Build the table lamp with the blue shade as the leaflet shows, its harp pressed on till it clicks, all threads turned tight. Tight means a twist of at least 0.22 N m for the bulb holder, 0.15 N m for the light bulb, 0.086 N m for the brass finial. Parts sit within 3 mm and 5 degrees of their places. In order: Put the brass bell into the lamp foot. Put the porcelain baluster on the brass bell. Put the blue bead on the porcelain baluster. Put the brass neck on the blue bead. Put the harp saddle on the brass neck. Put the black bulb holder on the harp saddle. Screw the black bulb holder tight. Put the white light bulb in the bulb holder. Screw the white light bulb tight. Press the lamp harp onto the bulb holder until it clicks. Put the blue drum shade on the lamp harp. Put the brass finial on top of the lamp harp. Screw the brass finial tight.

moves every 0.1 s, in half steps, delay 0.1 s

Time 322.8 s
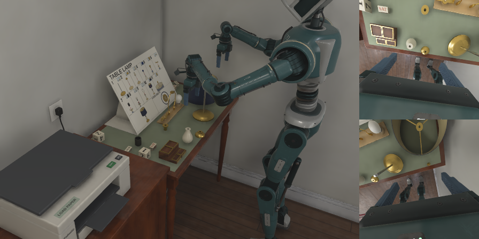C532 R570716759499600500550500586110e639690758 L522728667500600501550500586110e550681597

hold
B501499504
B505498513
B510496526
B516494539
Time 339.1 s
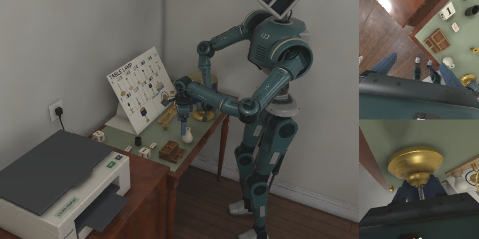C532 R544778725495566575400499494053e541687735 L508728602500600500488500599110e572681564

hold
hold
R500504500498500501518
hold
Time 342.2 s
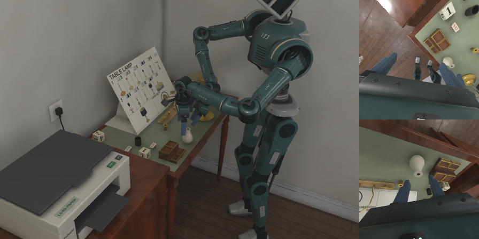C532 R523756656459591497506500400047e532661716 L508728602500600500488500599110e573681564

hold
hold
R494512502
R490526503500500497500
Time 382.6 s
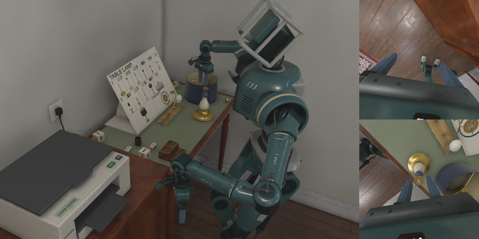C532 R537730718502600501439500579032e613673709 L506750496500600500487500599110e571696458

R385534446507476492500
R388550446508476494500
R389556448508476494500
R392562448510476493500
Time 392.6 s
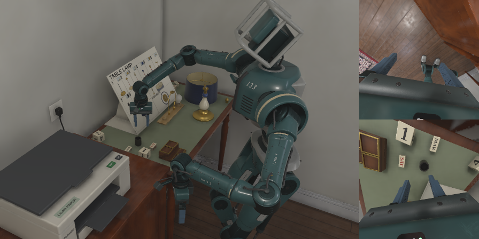C532 R457759646501600502400501494049e516674683 L506750496500600500487500599110e571696458

R481542492
R493528500
R497516502
R498508501
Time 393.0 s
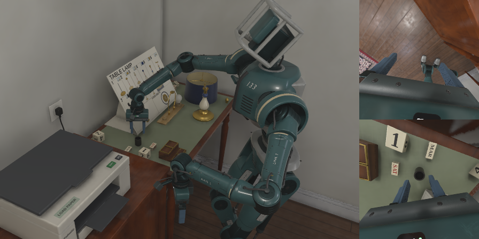C532 R453766644500600500400500494049e513680676 L506750496500600500487500599110e571696458

hold
R501502502
hold
hold
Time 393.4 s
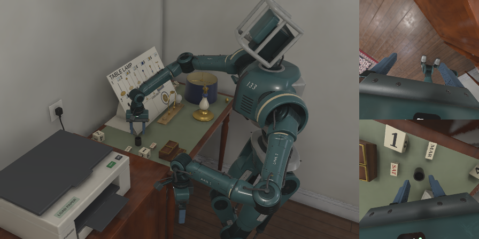C532 R453767644500600500400500494049e513681676 L506750496500600500487500599110e571696458

hold
R500512503
R501528504
R502548503
R501560502
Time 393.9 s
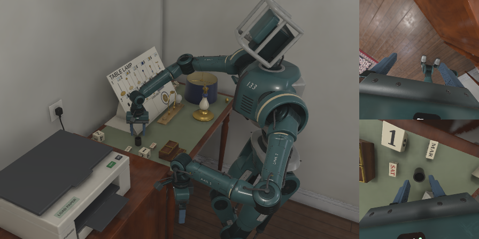C532 R453771645500600500400500494049e513682675 L506750496500600500487500599110e571696458

R500554500e497526475
R499536498
R500518500
hold
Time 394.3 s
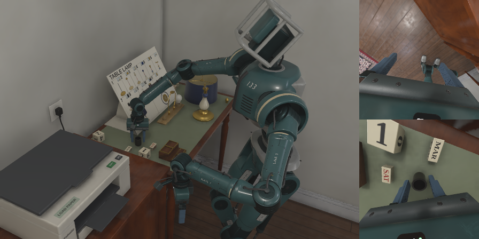C532 R453781645500600500400500494049e513688671 L506750496500600500487500599110e571696458

hold
R500498500500500500482
hold
hold
hold
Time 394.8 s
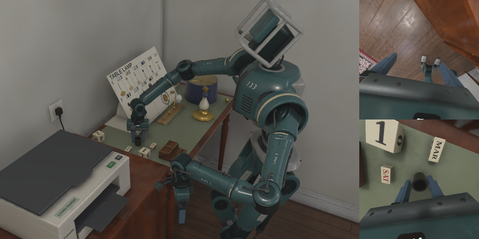C532 R453781645500600500400500494035e513688671 L506750496500600500487500599110e571696458

hold
hold
R500500500500500500495
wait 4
R500486500
R500466500
R505440504500498500500
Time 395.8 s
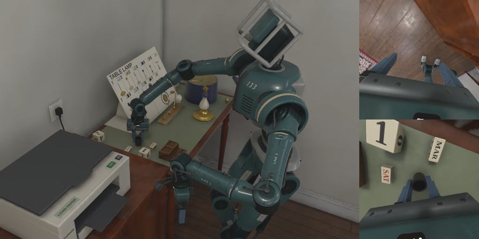C532 R453780645500600500400500494034e513688671 L506750496500600500487500599110e571696458

R517424512500496500500
R543414531500496500500
R570416547499494498500e552438593
R590424558499492498500
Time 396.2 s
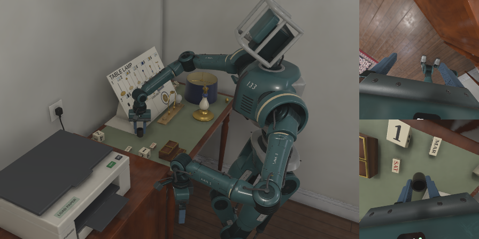C532 R458766648499600500400499492034e517679682 L506750496500600500487500599110e571696458

R599432563499492498500
R605440567500492497500
R606444568500492497500
R606446568500492497500
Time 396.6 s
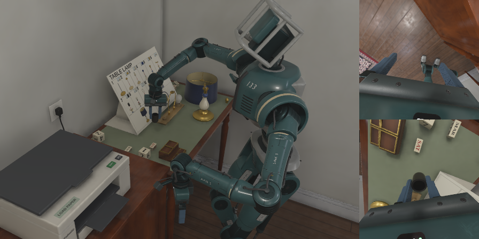C532 R478751660499600500401499486034e534669702 L506750496500600500487500599110e571696458

R605448571500494497500
R606452573500492497500
R606452573499492498500
R608454574500492500500e650508518
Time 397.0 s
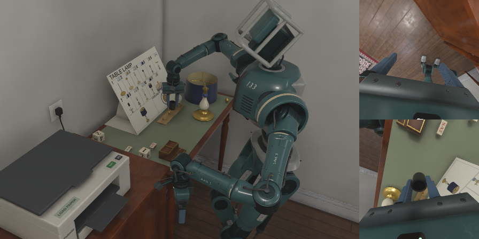C532 R500740674500600500402500481034e561667714 L506750496500600500487500599110e571696458

R606456576502492499500e651516505
R606458578500492497500e647514490
R605458581500492497500e644512475
R602460586500492497500
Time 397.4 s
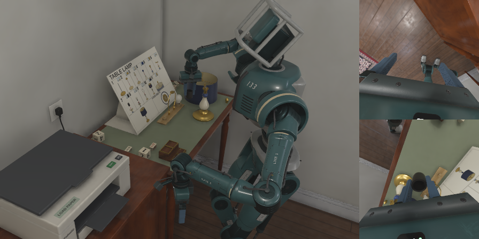C532 R522731690499600500403499476034e592669716 L506750496500600500487500599110e571696458

R594464590500494497500
R578474589500494497500
R556484583500494500500e556502471
R530494567500496500500e526506485
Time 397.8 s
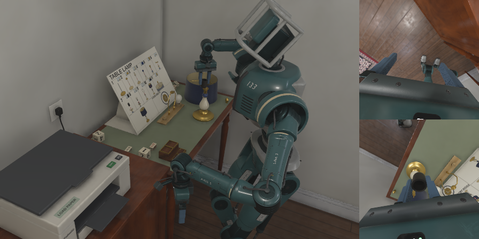C532 R543723709500600500405500470034e619670706 L506750496500600500487500599110e571696458

R511502549502498499500e503502498
R500508527502498499500
R500510510
R500508500
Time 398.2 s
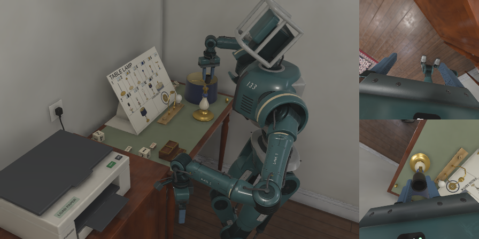C532 R545724718500600500405500468034e619670706 L506750496500600500487500599110e571696458

R500506500
hold
hold
hold
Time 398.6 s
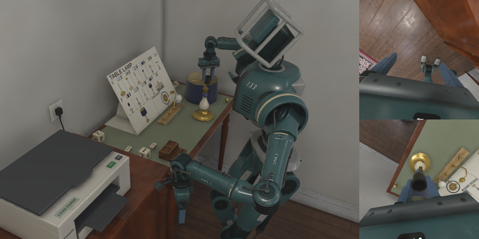C532 R545725718500600500405500468034e619670706 L506750496500600500487500599110e571696458

R498500507
R495502514
R493510518
R493520518
R495526514
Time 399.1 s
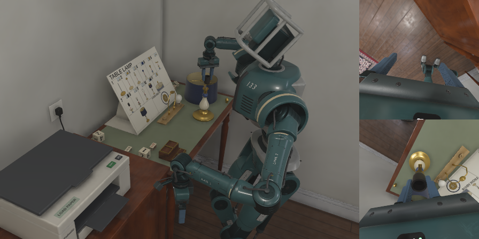C532 R545726720500600500405500468034e618670707 L506750496500600500487500599110e571696458

R499528506
R501524502
R500518500e502508499
R500510500
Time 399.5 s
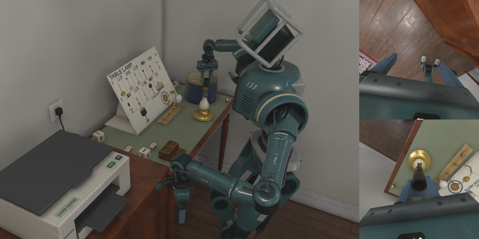C532 R544731722500600500405500468034e617670707 L506750496500600500487500599110e571696458

hold
hold
hold
R500506500500546500500
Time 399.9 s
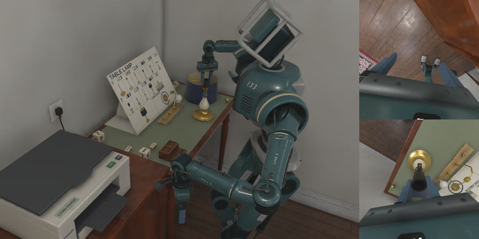C532 R544732722500600500405500468034e617671707 L506750496500600500487500599110e571696458

R500506500500592500500e502508499
R500506500500614500500
R500506500501618502500e503510498
R500506500501618502500e499514498
